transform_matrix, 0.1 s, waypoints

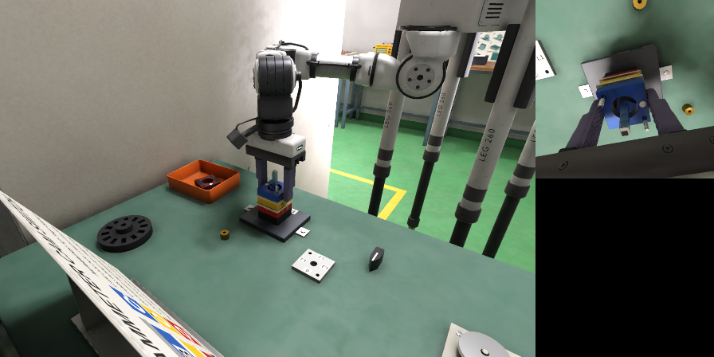R 681 45 79, -1 0 -100, 39 -92 0, 55. Base. Camera 945 510 390, -41 -78 -47, -88 48 -1
matrix: 0.921 0.389 -0.007 0.681 0.389 -0.921 -0.003 0.045 -0.008 0.000 -1.000 0.079; gripper: 0.055
base: 0.000 0.000 0.000

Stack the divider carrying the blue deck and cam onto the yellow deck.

matrix: 0.920 0.392 -0.006 0.680 0.392 -0.920 -0.001 0.045 -0.006 -0.001 -1.000 0.096; gripper: 0.070
base: -0.001 0.000 0.000
